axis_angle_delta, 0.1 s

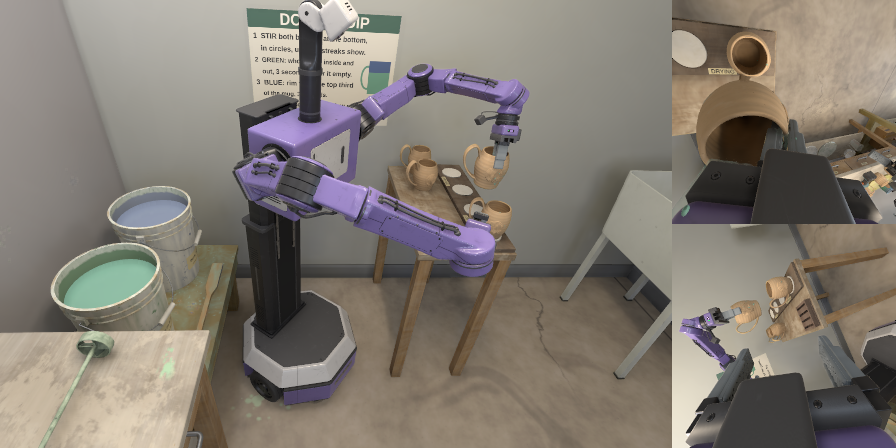R 587 -57 1091, -13 88 -45, 6 -45 -89, 94. L 534 353 1100, 16 -28 -95, 47 -82 33, 10. Base. Camera 682 -833 1629, -42 68 -60, 83 56 5

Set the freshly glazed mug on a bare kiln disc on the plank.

right position: 0.0 -0.1 0.1; rotation: 0.05 -0.05 -1.00 0.3
left position: -0.1 -0.1 0.1; rotation: 0.85 0.52 0.01 0.3; gripper: 0.0
base: 0.0 0.0 2.8
